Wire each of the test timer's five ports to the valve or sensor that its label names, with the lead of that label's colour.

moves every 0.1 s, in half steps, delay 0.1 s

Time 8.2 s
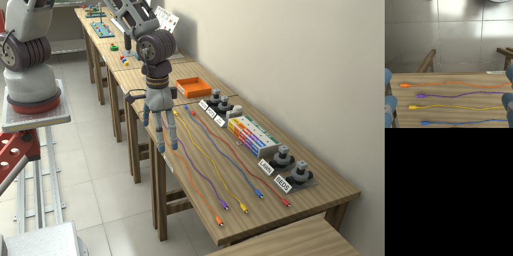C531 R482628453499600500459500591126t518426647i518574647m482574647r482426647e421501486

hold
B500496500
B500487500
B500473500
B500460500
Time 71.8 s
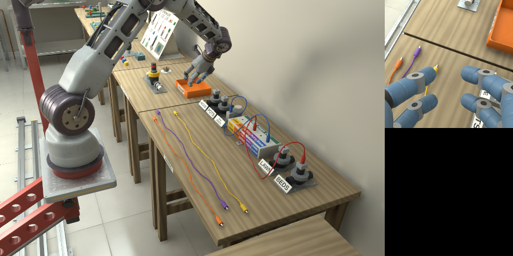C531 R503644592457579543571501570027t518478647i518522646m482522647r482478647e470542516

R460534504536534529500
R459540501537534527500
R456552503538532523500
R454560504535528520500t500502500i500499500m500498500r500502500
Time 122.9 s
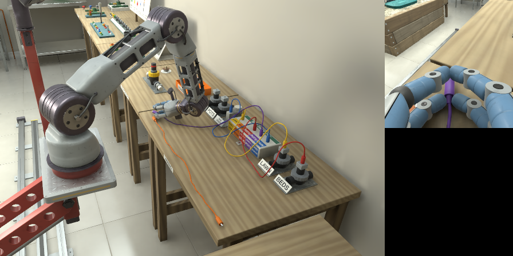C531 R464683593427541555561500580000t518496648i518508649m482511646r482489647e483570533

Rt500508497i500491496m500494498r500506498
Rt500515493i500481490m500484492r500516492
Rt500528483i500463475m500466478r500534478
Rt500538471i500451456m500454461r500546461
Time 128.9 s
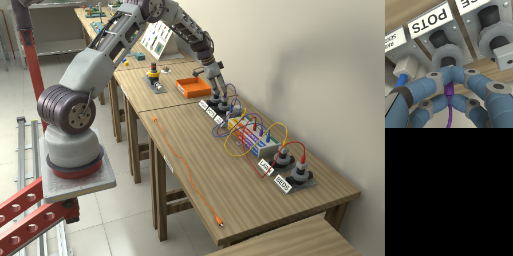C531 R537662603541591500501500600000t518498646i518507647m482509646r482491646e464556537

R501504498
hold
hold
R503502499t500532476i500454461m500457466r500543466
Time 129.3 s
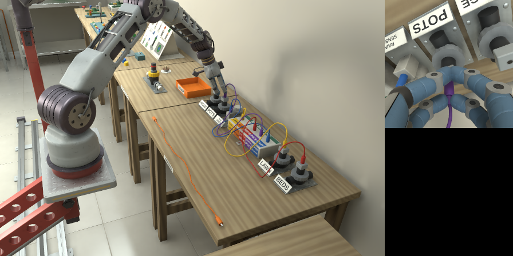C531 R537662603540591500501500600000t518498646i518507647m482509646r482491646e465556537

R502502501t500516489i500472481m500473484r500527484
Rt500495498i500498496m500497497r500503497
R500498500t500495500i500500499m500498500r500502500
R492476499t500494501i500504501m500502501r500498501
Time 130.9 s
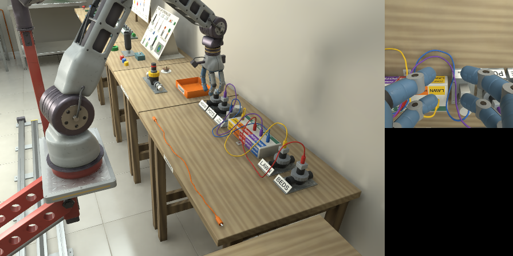C531 R525640555501600501454499589028t518478647i518522647m482522647r482478647e459529505

R510504378478454530500
R512506378474454529500
R512504380473454526500
R511506382469454525500
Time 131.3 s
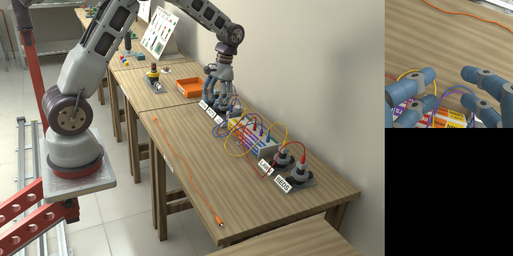C531 R526640529482597482427499569028t518478647i518522647m482522647r482478647e466531499

R509506381468454522500
R508506383465454519500
R508506383464454516500
R508508385463454512500
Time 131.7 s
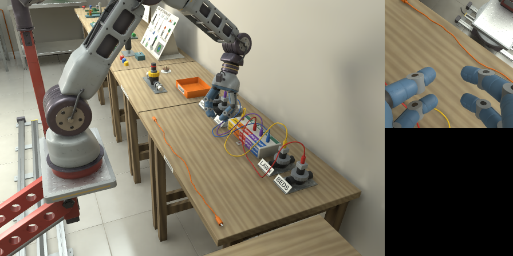C531 R528641503478587455409498542028t518478647i518522647m482522647r482478647e471534497

R506510384462452509500
R504516388461452507500
R502522389460454504500
R497530390460454499500
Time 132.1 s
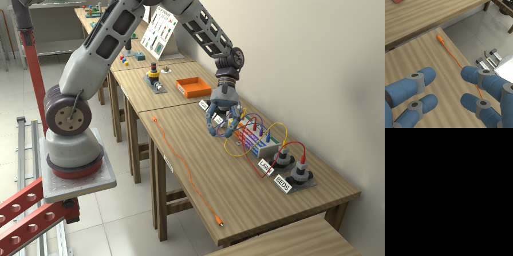C531 R529643479491570429401498510028t518478647i518522647m482522647r482478647e472534494

R493538388461452496500
R490548387465456495500
R486554385470462495500
R487558388477470493500
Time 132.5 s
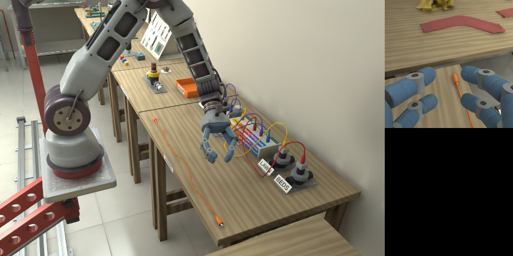C531 R528650454517550415402498480028t518478647i518522647m482522647r482478647e475535492

R489556395485480494500t500502500i500498500m500498500r500502500
R490546415493488497500t500505500i500495500m500495500r500505500
R493532440
R497516469t500505500i500495500m500495500r500505500
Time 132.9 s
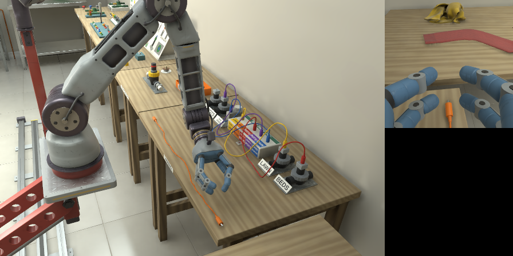C531 R526660434529541414405498467022t518481647i518519647m482519647r482481647e485542484

Rt500505500i500495500m500495500r500505500
Rt500505500i500495500m500495500r500505500
Rt500509497i500487495m500487495r500513495
R500502500501500498500t500501500i500499500m500499500r500501500
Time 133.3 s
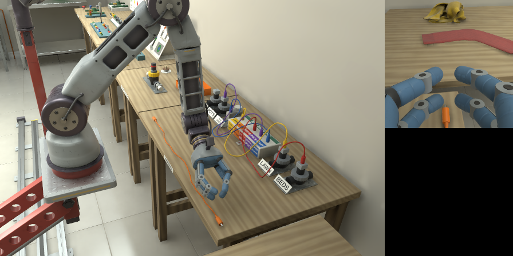C531 R526662432529541414406498467011t518487647i518514647m482513647r482486647e487543482

R501516503499498497500i500500501m500501501r500500501
R500532504500494496500i500504502
R503552508501492498500t500499501
R502562507501492498500
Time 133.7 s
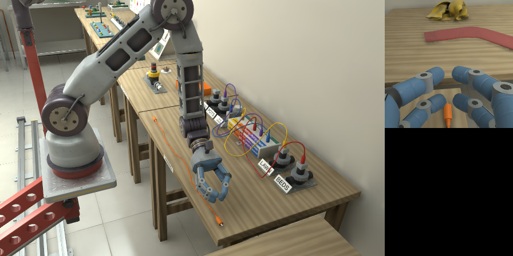C531 R526668432533541415407500464008t518487647i518512646m482512647r482488647e492549483

R503566508500494500500
R500560504500494500500
R501548503
R500534500
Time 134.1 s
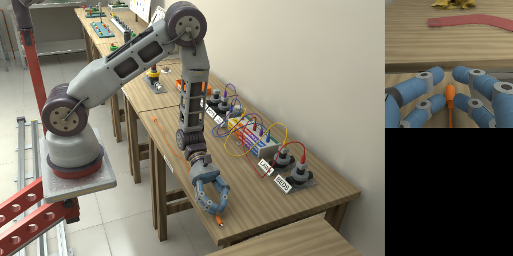C531 R526680434536540416408500460008t518488647i518512646m482512647r482488647e501560485

R502518494
R504508489t500503500i500499501m500498500r500502500
R505502487t500506500i500496501m500494500r500506500
R504502489i500495500
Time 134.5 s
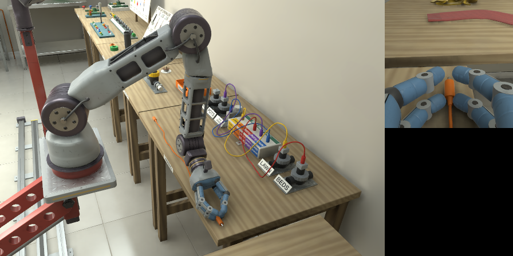C531 R527683432537541416408501460007t518489647i518512647m482512647r482489647e502563484

R504500491t500506500i500494500m500499500r500501500
Rt500504498i500493497m500493497r500508497
Rt500514492i500478488m500476487r500524487
Rt500519488i500472482m500469482r500530482
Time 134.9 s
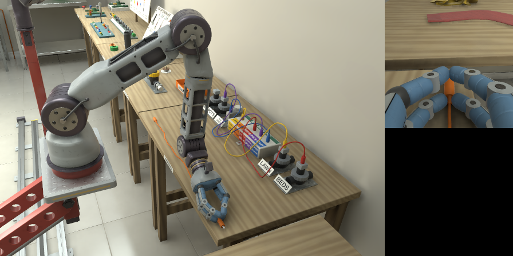C531 R528683431537541416408501460000t518494647i518507647m482510647r482491647e503563482

R501500498t500521488i500470481m500467480r500533480
Rt500531478i500457465m500454463r500546463
Rt500533475i500455460m500451458r500549457
hold
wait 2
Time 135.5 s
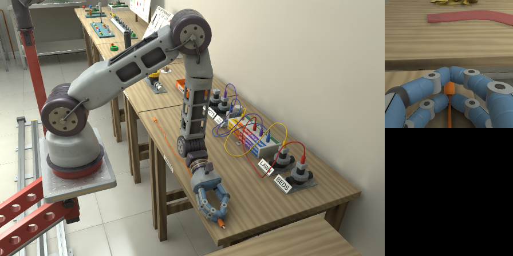C531 R528683431537541416408501460000t518497645i518506645m482509647r482492647e503563482

hold
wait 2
R500474504
R500444511
R501412526504502501500
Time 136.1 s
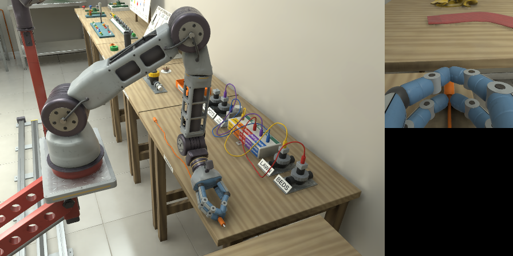C531 R528679431536541416408500460000t518497645i518506645m482509647r482492647e502561482

R506394541509506504500
R505382553517512506500
R508386563524518509500
R508398580532524510500
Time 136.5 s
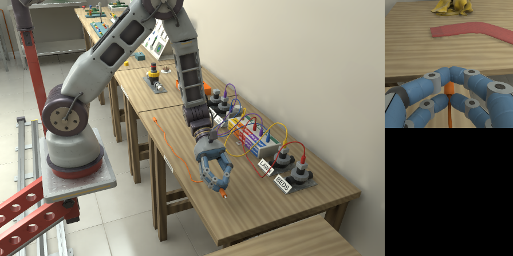C531 R528657440530549418406500466000t518497645i518506645m482509647r482492647e483540484

R510414596539526511500
R510442613546528509500
R511466622547530507500
R512484626547530505500
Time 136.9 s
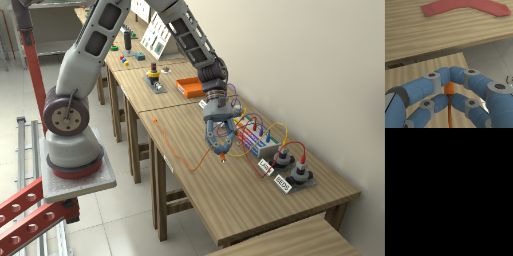C531 R529642461511572432401501485000t518497645i518506645m482509647r482492647e464526484

R509492628545530505500
R507496627547530501500
R505500628546530498500
R503500625545530496500
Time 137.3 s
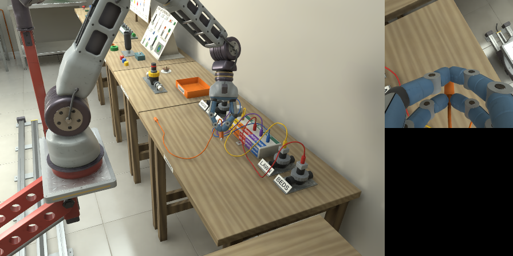C531 R530641489498591458400501506000t518497645i518506645m482509647r482492647e462526487

R505502626545530494500
R503502625546530492500
R503502625545530489500
R508502625542530486500
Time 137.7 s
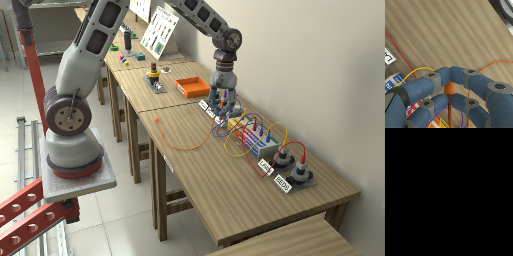C531 R530641517498599490404501527000t518497645i518506645m482509647r482492647e461526490

R516504622542530486500
R541506610541530483500
R571508589539530483500
R600516558532526482500
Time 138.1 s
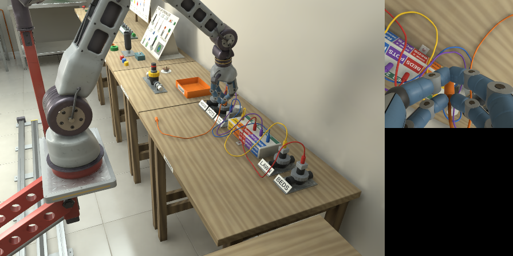C531 R539641544512597521413501549000t518497645i518506645m482509647r482492647e462527494

R613528528525520484500
R603558516517514489500
R579584513511510494500
R547586512
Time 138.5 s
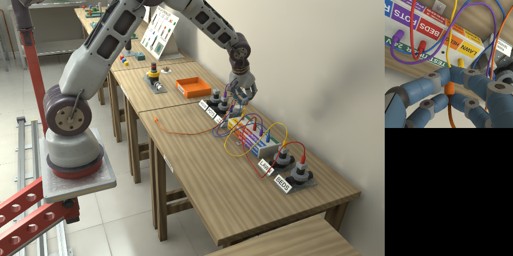C531 R558648550522592531418500557000t518497645i518506645m482509647r482492647e472534496

R523568507
R507542503
hold
hold
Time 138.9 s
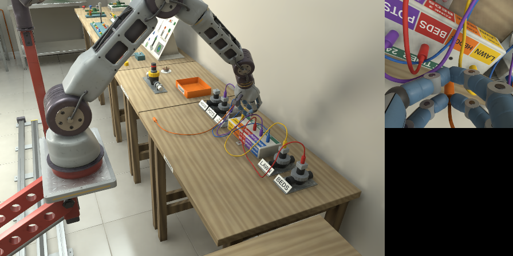C531 R563659552524592532419500559000t518497645i518506645m482509647r482492647e481543500

hold
hold
hold
hold
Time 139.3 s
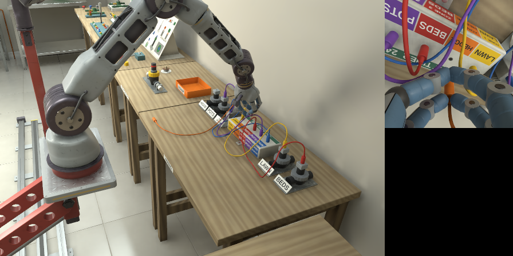C531 R563660552524592532419500559000t518497645i518506645m482509647r482492647e481543500

hold
hold
R495516496
R490532492
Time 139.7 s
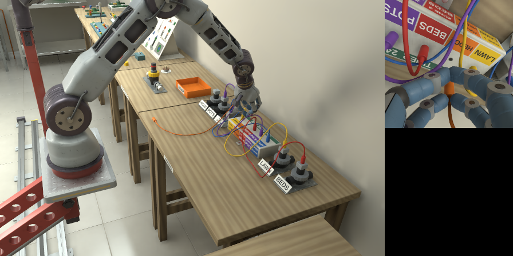C531 R563660552524592532419500559000t518497645i518506645m482509647r482492647e481543500

R490536492
R495530496
R498526499
R500522500
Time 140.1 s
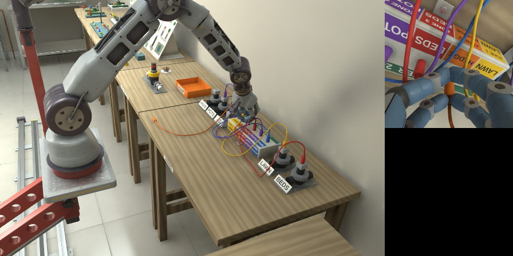C531 R561667550524592532419500559000t518497645i518506645m482508647r482492647e483545500

R500514500
R500510500
R500508500
R500506500500500500500
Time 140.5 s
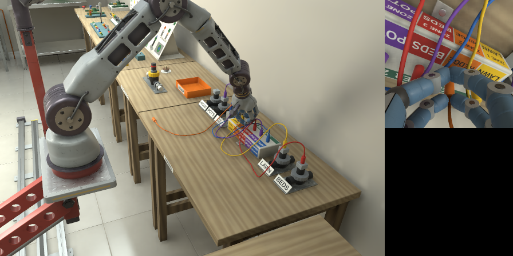C531 R561669550524592533419500559000t518497645i518506645m482509647r482492647e484546501

hold
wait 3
R500506500
R500508500
R500516500
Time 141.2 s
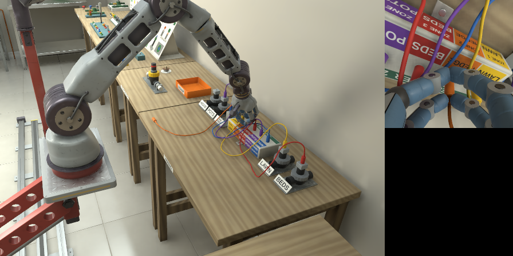C531 R561669550524591533419500559000t518497645i518506645m482509647r482492647e484546501

R500522500
R501526498
R501526498
hold
